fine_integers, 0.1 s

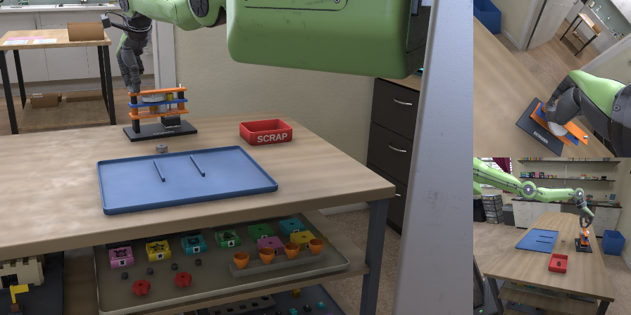R 715 -399 985, -13 1 -99, 88 -46 -12, 10, tips 12 29 124, 16 64 125, 7 44 68, -10 40 61. Base. Camera -135 445 1245, 51 -78 -36, -84 -54 -1
71480,-39930,98499,-26147,-15937,1605,972,1206,2901,12377,1618,6397,12532,681,4350,6820,-969,4024,6063,0,0,0

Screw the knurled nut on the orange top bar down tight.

71282,-40069,98487,-27754,-11142,-1021,0,1718,4801,11800,1888,4299,11761,678,4358,6611,-972,4039,5839,-11,-3,3
